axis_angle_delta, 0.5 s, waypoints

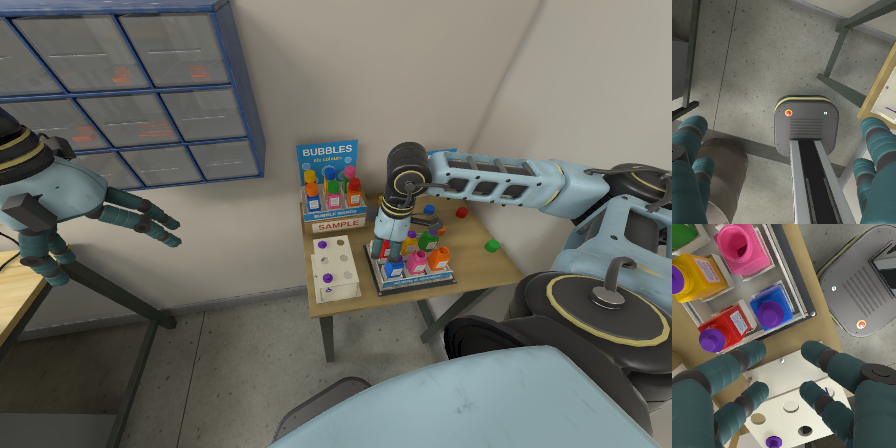R 334 -272 142, 0 1 -100, -74 67 1, 25, tips 19 -21 131, 19 21 131, -19 21 131, -19 -21 130. L 422 153 316, 0 0 -100, 0 -100 0, 112, tips 19 66 131, 19 -66 131, -19 -66 131, -19 66 131. Base. Camera 121 -37 577, 58 -30 -76, -46 -89 0

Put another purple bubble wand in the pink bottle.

right position: 2.9 15.4 -1.8; rotation: -0.04 0.00 1.00 14.7; gripper: 2.6; thumb: 0.0 0.0 0.0; index: 0.0 0.1 0.0; middle: 0.0 0.1 0.0; ring: 0.0 -0.1 0.0
left position: 0.1 0.1 -0.1; rotation: -1.00 -0.03 0.02 0.1
base: 0.0 0.0 0.0
